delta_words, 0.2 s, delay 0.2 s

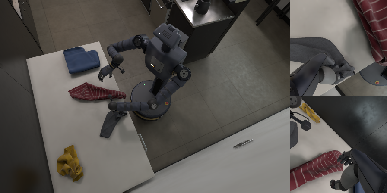R -190 1289 742, -16 99 -7, -82 -17 -55, 61, tips 15 9 124, 21 85 126, 4 85 125, -13 86 122, -28 88 109. L -41 1442 520, 69 65 30, 60 -76 26, 0, tips 17 -40 125, 22 -53 127, 7 -51 126, -13 -47 122, -28 -49 110. Base. Camera 2252, 10 90 42, 99 -11 0

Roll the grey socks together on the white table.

R right 0 close 1t500500500i500500500m500500500r500500500l500500500 L left 3 near 1 tipnear 6 tipleft 14 open 3t498504499i499495499m497493499r500490500l500489500 B500500500
